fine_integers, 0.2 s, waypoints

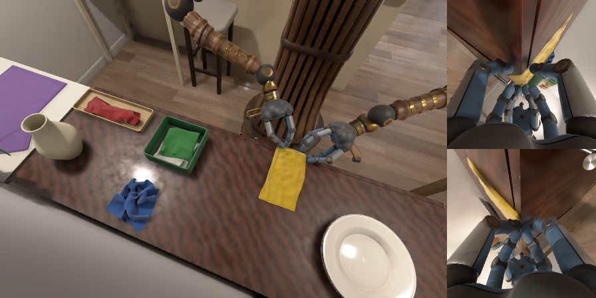R 559 -17 11, 65 56 -51, -75 60 -30, 6, tips 0 -14 176, 13 1 175, 0 12 175, -11 0 174. L 563 78 8, 58 -67 -46, 81 52 27, 52, tips 0 36 179, 36 0 179, 0 -36 179, -36 0 179. Base. Camera 1036 -112 745, -44 -15 -88, -35 93 2
55869,-1660,1112,-10747,18223,2084,606,0,-1398,17624,1261,82,17508,-48,1167,17458,-1058,-25,17394,56274,7823,826,11365,17275,-3432,5164,0,3558,17913,3578,-14,17921,-10,-3566,17891,-3557,-9,17907,0,0,0

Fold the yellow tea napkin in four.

55863,-1662,1098,-10748,18223,2086,0,0,-1116,17475,781,-19,17261,-24,894,17319,-779,50,17276,56304,6740,981,11345,17278,-3417,5189,0,3568,17912,3541,-14,17916,-10,-3493,17883,-3486,-9,17900,-3,-1,-2
